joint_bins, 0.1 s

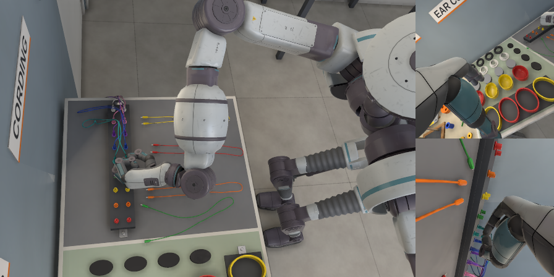R joints 140 10 -122 104 -146 99 -128, 808 -18 52, 41 -83 -37, 90 43 2, 0, tips 24 47 133, 28 68 135, 9 56 80. L joints 5 69 77 133 89 -100 22, 435 518 253, 0 0 -100, -100 0 0, 119, tips 21 14 152, 30 -130 154, 6 -130 154. Torso joints 279. Base. Camera 805 437 1068, -22 -44 -87, -98 11 19

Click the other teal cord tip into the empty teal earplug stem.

128 128 128 128 128 128 128 0 130 135 123 130 122 123 128 128 128 128 128 128 128 128 128 128 255 128 128 128 128 128 128 128 128 128 128 128 128 128
